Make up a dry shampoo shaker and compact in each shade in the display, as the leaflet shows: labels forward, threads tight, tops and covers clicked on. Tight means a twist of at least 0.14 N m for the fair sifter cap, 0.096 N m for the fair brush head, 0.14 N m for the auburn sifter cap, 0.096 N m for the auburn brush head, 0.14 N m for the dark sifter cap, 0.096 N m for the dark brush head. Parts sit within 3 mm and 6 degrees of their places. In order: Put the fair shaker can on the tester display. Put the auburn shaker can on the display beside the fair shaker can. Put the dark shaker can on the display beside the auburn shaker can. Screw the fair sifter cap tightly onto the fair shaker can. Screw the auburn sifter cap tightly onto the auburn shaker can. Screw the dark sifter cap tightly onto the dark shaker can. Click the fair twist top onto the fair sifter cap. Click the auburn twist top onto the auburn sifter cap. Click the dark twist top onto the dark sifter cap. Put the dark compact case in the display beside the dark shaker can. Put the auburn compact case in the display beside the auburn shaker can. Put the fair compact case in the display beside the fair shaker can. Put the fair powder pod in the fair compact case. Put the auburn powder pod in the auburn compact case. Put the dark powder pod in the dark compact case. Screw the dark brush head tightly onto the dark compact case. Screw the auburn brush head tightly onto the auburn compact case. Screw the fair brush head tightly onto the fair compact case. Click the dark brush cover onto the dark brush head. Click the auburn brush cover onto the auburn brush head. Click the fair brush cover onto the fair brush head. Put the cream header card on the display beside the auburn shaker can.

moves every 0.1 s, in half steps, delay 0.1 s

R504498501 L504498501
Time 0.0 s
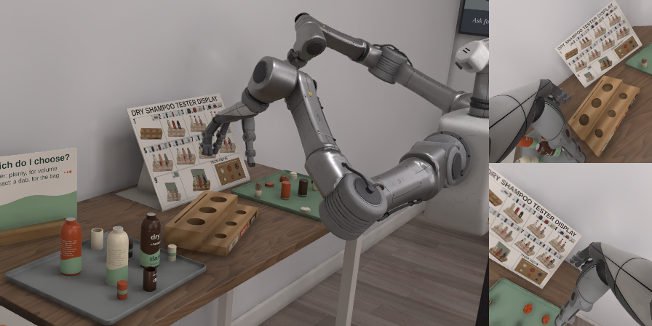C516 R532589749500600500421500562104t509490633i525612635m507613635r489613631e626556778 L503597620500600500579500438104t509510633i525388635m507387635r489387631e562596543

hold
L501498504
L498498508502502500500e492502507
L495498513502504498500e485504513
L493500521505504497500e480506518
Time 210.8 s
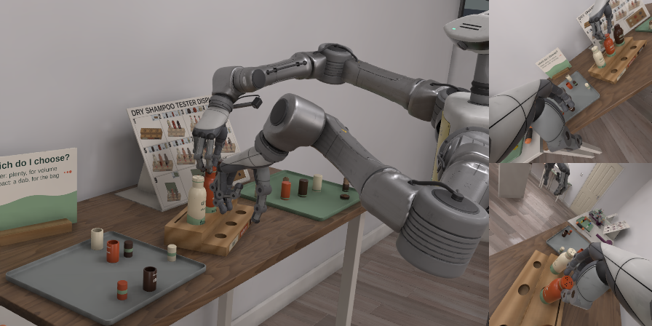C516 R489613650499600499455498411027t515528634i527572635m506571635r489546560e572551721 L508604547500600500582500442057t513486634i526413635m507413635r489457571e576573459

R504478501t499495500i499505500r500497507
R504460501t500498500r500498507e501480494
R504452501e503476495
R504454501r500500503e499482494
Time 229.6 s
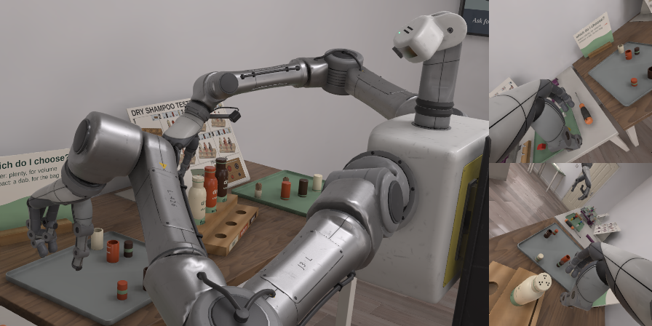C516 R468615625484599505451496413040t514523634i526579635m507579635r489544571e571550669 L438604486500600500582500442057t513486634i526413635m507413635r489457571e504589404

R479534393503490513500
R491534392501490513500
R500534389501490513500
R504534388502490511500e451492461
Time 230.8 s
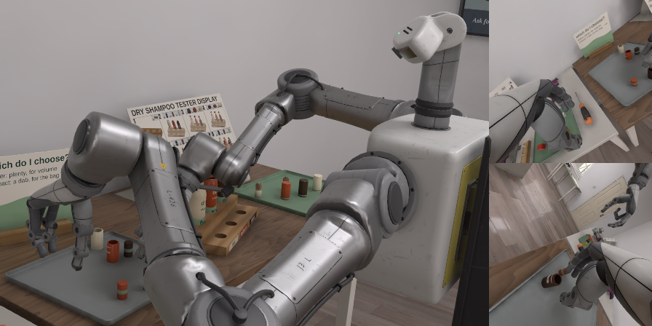C516 R464635561464593504471492405039t514523634i526579635m507579635r489544571e543562648 L438604486500600500582500442057t513486634i526413635m507413635r489457571e504589404

R503502486
hold
R502500498
hold
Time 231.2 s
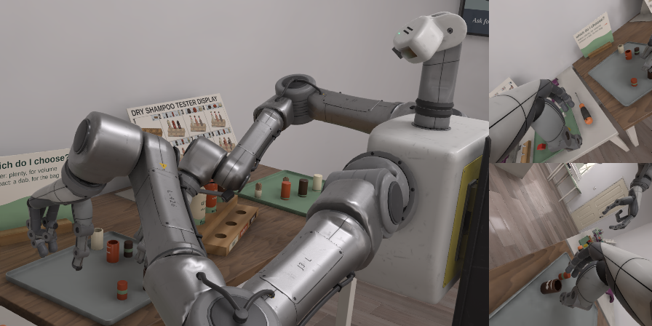C516 R464636559463593503471492405039t514523634i526579635m507579635r489544571e541566647 L438604486500600500582500442057t513486634i526413635m507413635r489457571e504589404

hold
hold
R506514501t500501499i500501500
R508530502t501506499i500499500m500498500
R508538502500498500500t500501500i500500501m500499500
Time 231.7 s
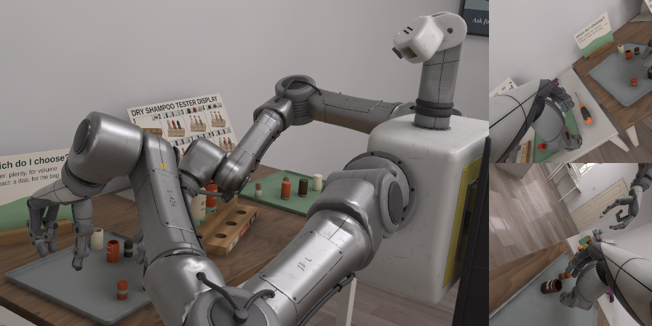C516 R464637559463593503471492405039t514523634i526579635m507579635r489544571e541567647 L438604486500600500582500442057t513486634i526413635m507413635r489457571e504589404

R504534501t500502500
R502520500t500498500i500499500
R502506500
hold
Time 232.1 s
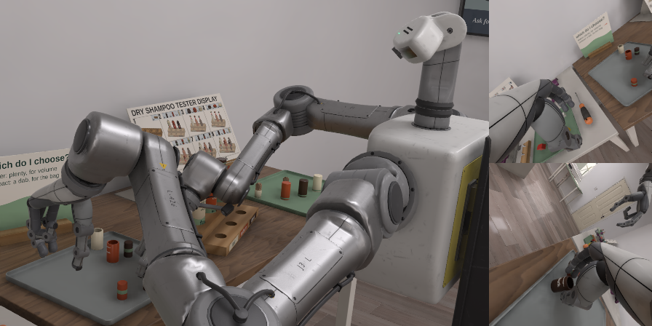C516 R465644559463593503472492404036t515526634i526579636m507577635r489544571e541573647 L438604486500600500582500442057t513486634i526413635m507413635r489457571e504589404

hold
R504500501t500501500i500499500m500499500
R504504501500502502500t501504500i500495500m500495500
Rt501507500i500492500m500492500
Rt502510500i500490500m500490500
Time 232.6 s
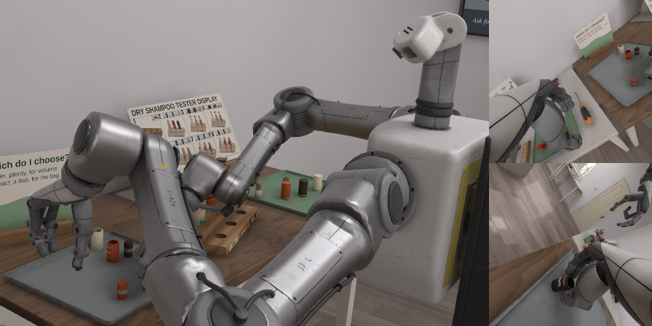C516 R465645559462593503472492404034t515526634i526576635m507576635r489544571e542574648 L438604486500600500582500442057t513486634i526413635m507413635r489457571e504589404

Rt500502500i500499500m500499500
Rt500507498i499498499m499497498r500500498
Rt501513496i499496498m499494497r500500497
Rt501515496i499494498m499493497r500500497
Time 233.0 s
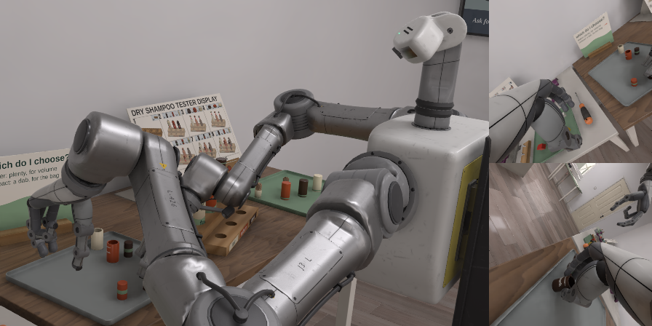C516 R465645559462593503471491405023t515531634i525570635m507571635r489544571e542575648 L438604486500600500582500442057t513486634i526413635m507413635r489457571e504589404

Rt501514496i499493498m500492497r500500497
R504494501t500514496r500500497
R507476506t500514496i499493498m500491497r500500497
R515458516t500514496r500501497
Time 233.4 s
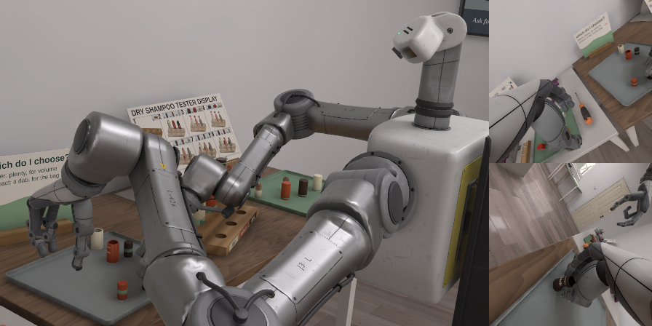C516 R465645559462593503471491405021t516533633i525569635m507570635r489544567e542575648 L438604486500600500582500442057t513486634i526413635m507413635r489457571e504589404

R536458541500502498500t500514496r500501497
R559468566498504498500t500514496m500492498r500501497
R570478583498504498500t500514496r500501497
R573486588498504498500t500514496m500492497
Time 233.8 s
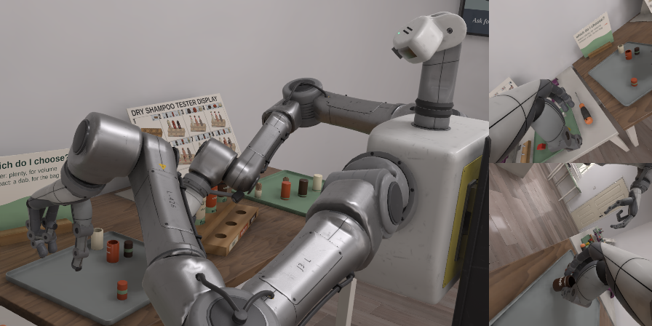C516 R471637567463593504470491405020t516533634i525569635m507570635r489545563e549568656 L438604486500600500582500442057t513486634i526413635m507413635r489457571e504589404

R575490588499504496500t500514496r500501498
R573492586499504496500t500514496r500501499e583458549
R573492588501504496500t500514496
R570492589499504496500t500514496
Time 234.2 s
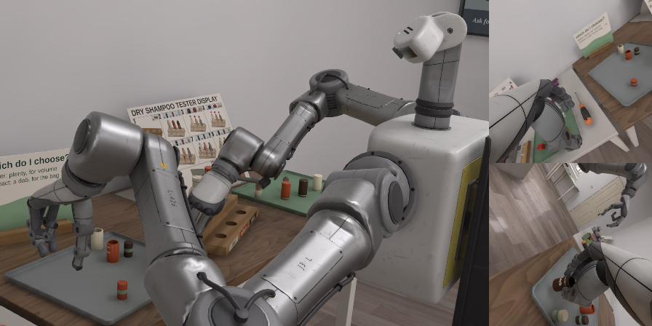C516 R486635585464593504467491406020t516533634i525569635m507570635r489546560e567563669 L438604486500600500582500442057t513486634i526413635m507413635r489457571e504589404

R565492594499504496500t500514496
R558492597499506496500t499514496
R546492596t499514496
R536494594501504496500t499514496e545414492
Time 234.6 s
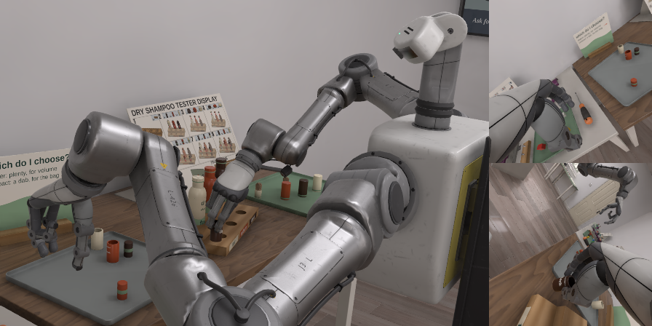C516 R499633604466594504464491407020t516533634i525569635m507570635r489546560e586552676 L438604486500600500582500442057t513486634i526413635m507413635r489457571e504589404

R529492601501506496500t499514496e553460502
R526492606t499514496e570512518
R527492608499504496500t499514496i500494499
R527492610499504496500t499514496
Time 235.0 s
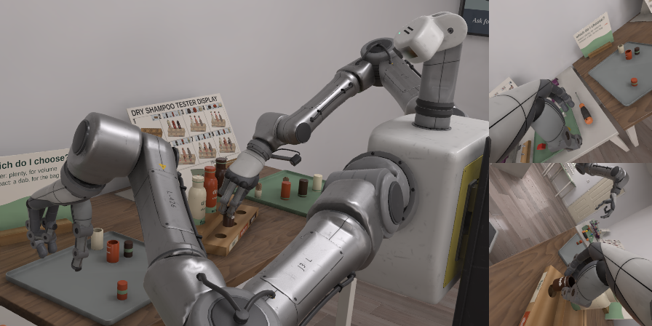C516 R504632625467594505460491409020t516533634i525568635m507570635r489546560e600544677 L438604486500600500582500442057t513486634i526413635m507413635r489457571e504589404

R526492612499504496500t499514496
R524492612499504496500t499515496e544520506
R522496611499504496500t499515496
R521502609501504496500t499515495
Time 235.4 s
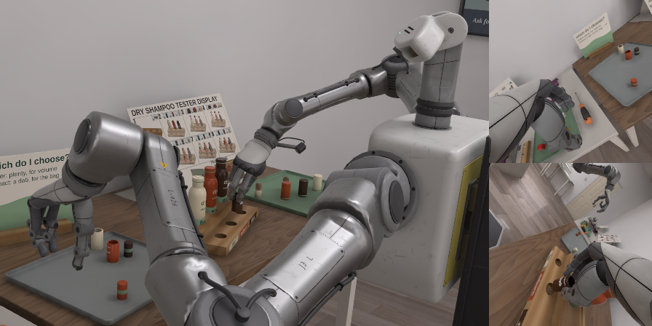C516 R510630648469595505458491410020t516533634i526568635m507570635r489546560e613551680 L438604486500600500582500442057t513486634i526413635m507413635r489457571e504589404

R516514584501504496500t499515495
R510520545t499515495
R506520518t499514496
R503514507t499514496
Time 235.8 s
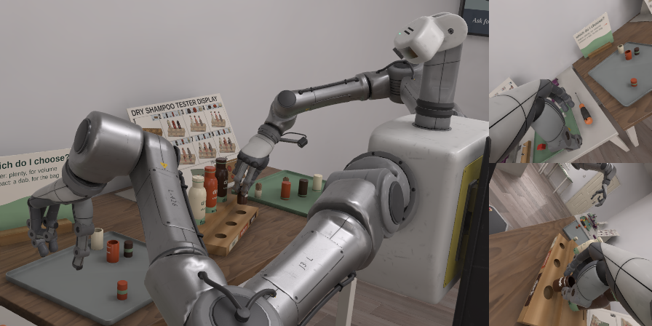C516 R513633665471596505456491411020t516533633i526568635m507570635r489546560e616555681 L438604486500600500582500442057t513486634i526413635m507413635r489457571e504589404

R501508504t499514496
R503504503t499514496
R504502501t499514496
Rt498514496
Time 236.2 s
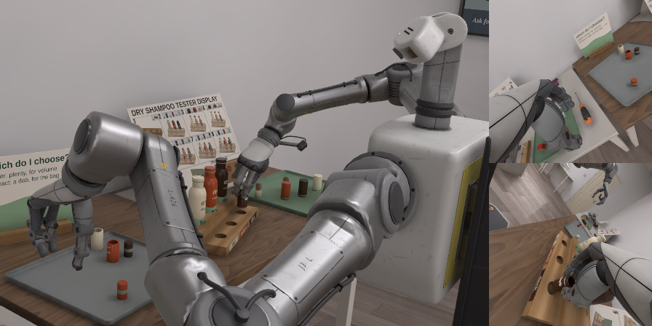C516 R513635666471596505455492411020t516533634i526568635m507570635r489546560e616556681 L438604486500600500582500442057t513486634i526413635m507413635r489457571e504589404

Rt498514496
Rt498514496
Rt498514496
Rt498514496
Rt498514496
R500504500502496500500t498514496
R500510500503490503500t498514496
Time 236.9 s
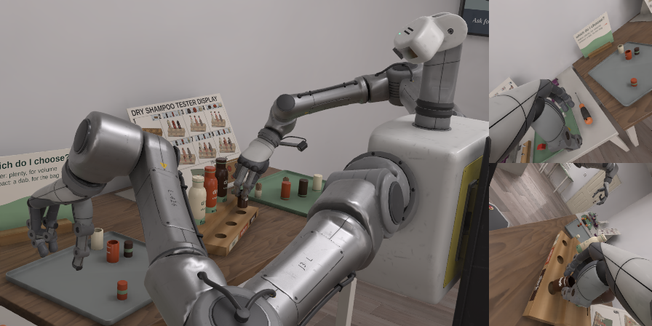C516 R513635666471596505456492411020t516533634i526568635m507570635r489546560e616556681 L438604486500600500582500442057t513486634i526413635m507413635r489457571e504589404

R500514498503488503500t498514496
R502516498t498514496
R502518500502498500500t498514496e487506501
R502520500t498514496e487506501
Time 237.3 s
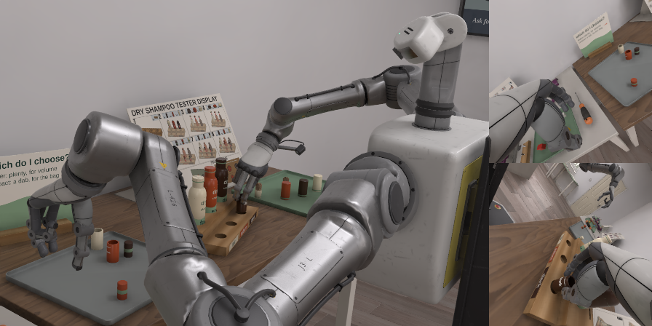C516 R512639666470595505461493408020t516533634i526568635m507570635r489546560e615559681 L438604486500600500582500442057t513486634i526413635m507413635r489457571e504589404

R502520498t498514496e487508501
R502518498t498514496
R502510500t498514496
R502506500t498514496
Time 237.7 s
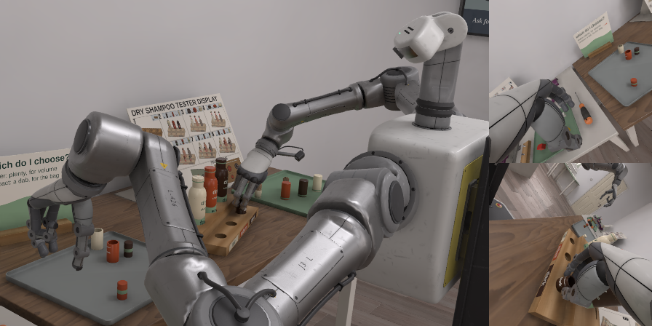C516 R512643666470595506461493408020t516533634i526568635m507570635r489546560e613560681 L438604486500600500582500442057t513486634i526413635m507413635r489457571e504589404

Rt498514496
Rt498514496
Rt498514495
Rt498514495
Rt498513496i499495498m500493497
Rt499506499i499498499m500497499
Rt500500501i500501500m500500501
Rt500499500m500501500
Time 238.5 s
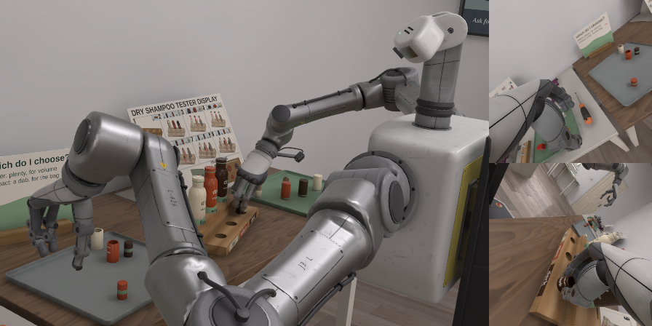C516 R512644666470595506461493408021t516532633i526568635m507570635r489546560e613560681 L438604486500600500582500442057t513486634i526413635m507413635r489457571e504589404

Ri500501500
Rt500500499i500501500m500501499
Rt500499500i500502500m500502500
Rt499494500i500506500m500506500r500499502
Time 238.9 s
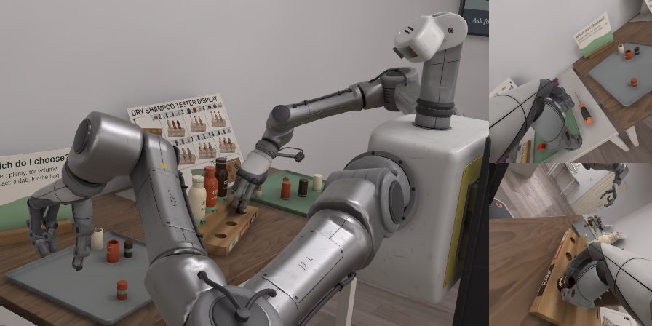C516 R512644666470595506461494408024t515530634i526570635m507572635r489546560e613560681 L438604486500600500582500442057t513486634i526413635m507413635r489457571e504589404

Ri500506500r500499505
R502482498i500505500r500497507
R502458498r500498507
R502428492500504500500r500499506
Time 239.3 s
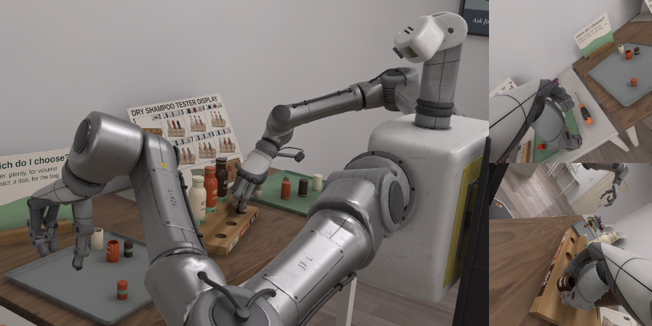C516 R512643666470595506461493408035t514525634i526576635m507577635r489545565e613560681 L438604486500600500582500442057t513486634i526413635m507413635r489457571e504589404

R498410481500510500500e518450492
R492418461500522500500r500500502e515442489
R487444438500532500500e507440487
R487472430500534502500
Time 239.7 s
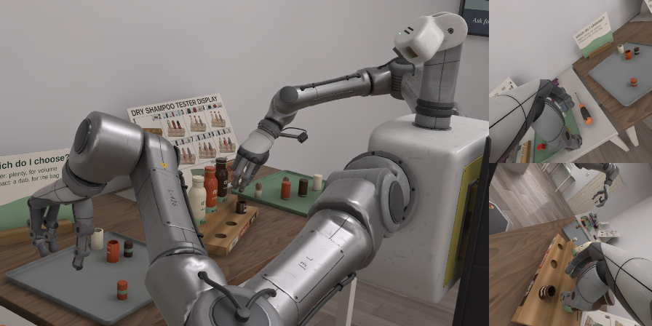C516 R512627662470595509454494411036t514525634i526577635m507577635r489544571e617550680 L438604486500600500582500442057t513486634i526413635m507413635r489457571e504589404

R488490436500528502500
R488500444500524502500e474456488
R489504446502522502500e472466490
R492504445500520502500e480500500
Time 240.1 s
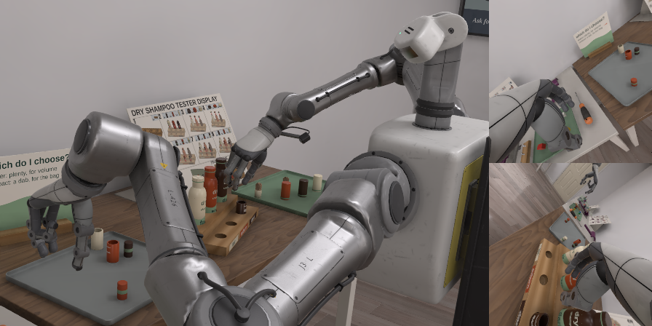C516 R508624650473595515436494423036t514524634i526577635m507577635r489543571e615540677 L438604486500600500582500442057t513486634i526413635m507413635r489457571e504589404

R494506443500520502500e493544515
R493508449499522504500e492566519
R490510443501526504500
R483512427502532502500
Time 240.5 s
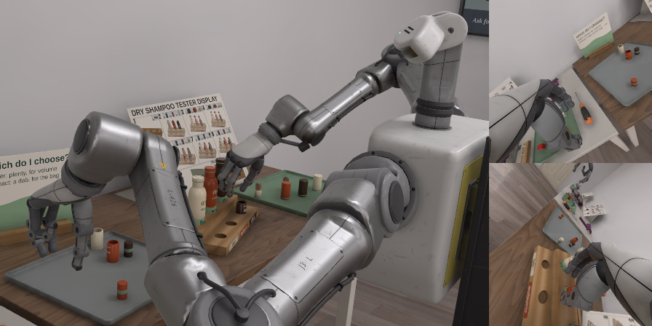C516 R506625638475595520425494434036t514524634i526577635m507577635r489543571e612545679 L438604486500600500582500442057t513486634i526413635m507413635r489457571e504589404

R476510413499538504500
R473510410499540504500
R465510416502540502500
R454510422502538502500e366544466
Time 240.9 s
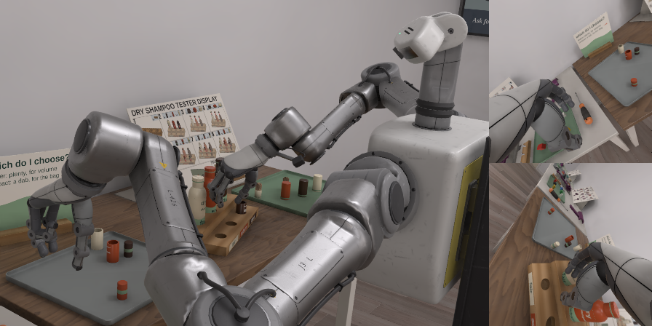C516 R502627622480595526411493455036t514524634i526577635m507578635r489543571e598560680 L438604486500600500582500442057t513486634i526413635m507413635r489457571e504589404

R441512432502538502500e361532451
R431512442504540501500
R424512453504540501500
R420510462504538501500
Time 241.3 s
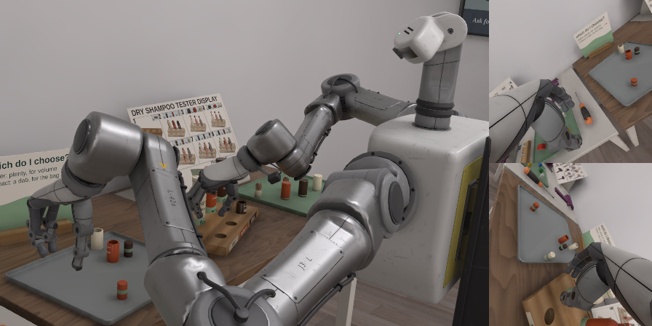C516 R490629608487594531402493482036t514524634i526577635m507578635r489543571e570567671 L438604486500600500582500442057t513486634i526413635m507413635r489457571e504589404

R417510467502538500500
R417508469502538500500e402514417
R414510471504540501500e409510410
R414508471504538501500e415510405
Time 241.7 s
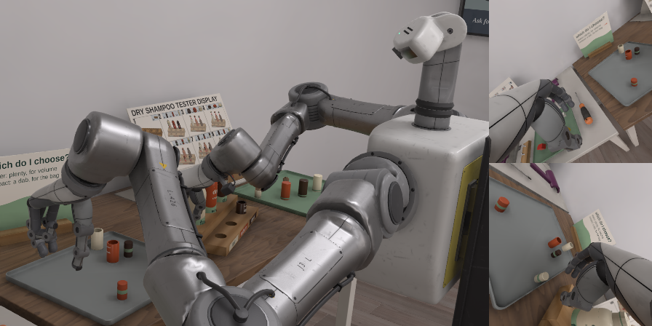C516 R473632600497594534401493510036t514524634i526577635m507578635r489543571e549571655 L438604486500600500582500442057t513486634i526413635m507413635r489457571e504589404

R416510471504538501500e425516403
R416510473502538500500e429518396
R414506473502538500500
R416508473502538500500
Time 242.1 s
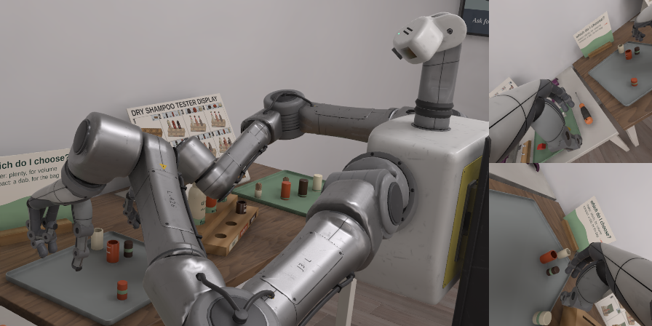C516 R455634594507593535407493537036t514524634i526577635m507578635r489543571e533574635 L438604486500600500582500442057t513486634i526413635m507413635r489457571e504589404

R433508477503530503500
R454504484503520503500
R473502492502512502500
R486500499
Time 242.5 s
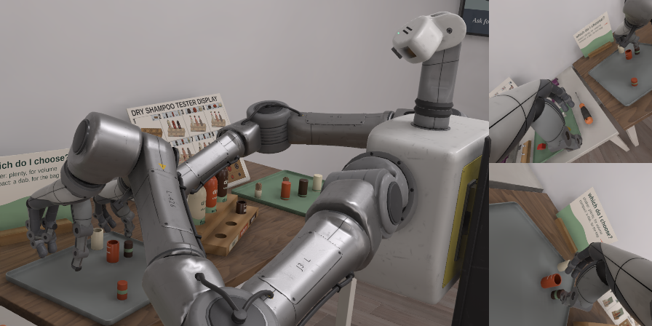C516 R441636589515593534418492557036t514524634i526577635m507578635r489543571e524577614 L438604486500600500582500442057t513486634i526413635m507413635r489457571e504589404

R494500501500502500500
R498498500
hold
hold
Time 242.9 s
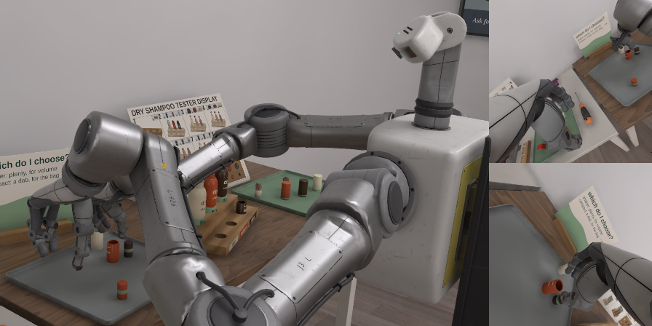C516 R438636588516593534420492559036t514524634i526577635m507578635r489543571e522578610 L438604486500600500582500442057t513486634i526413635m507413635r489457571e504589404

hold
hold
hold
R505508503
R505518505500502502500
